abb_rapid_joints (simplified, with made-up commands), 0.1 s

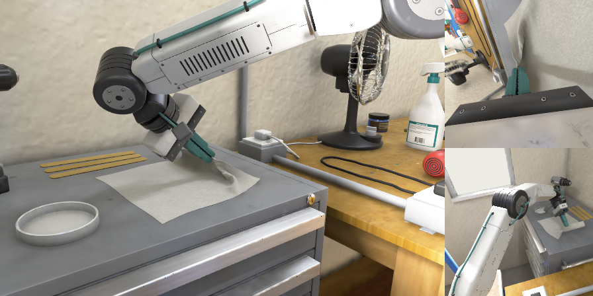R joints -42 47 65 -36 100 42, 807 312 1014, 5 -74 -67, -5 67 -74, 2. Camera 226 711 1227, 77 -58 -27, -60 -80 1
MoveAbsJ [-42.1,46.6,65.3,-36.3,100.0,42.1], v10, fine, tool0;
g_MoveTo 1.7;

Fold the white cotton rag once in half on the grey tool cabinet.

MoveAbsJ [-42.9,48.2,62.9,-35.5,100.7,42.2], v100, fine, tool0;
g_MoveTo 0.9;
